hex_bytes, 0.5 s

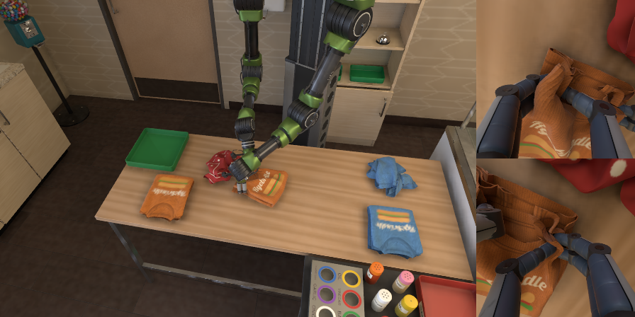R -10 1165 1006, 1 100 -4, -18 4 98, 0, tips 0 -7 141, 12 6 144, -12 6 144. L -49 1172 909, 0 100 4, -1 -4 100, 1, tips 0 8 141, 12 -10 144, -12 -10 144. Base. Camera 1190, -4 73 68, 100 6 0

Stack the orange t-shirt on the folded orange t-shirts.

7F97FD79C800800800FFF8008008008008008008008008007F47FB78D81F822800FFF8007F37F8800800800800800800800800800
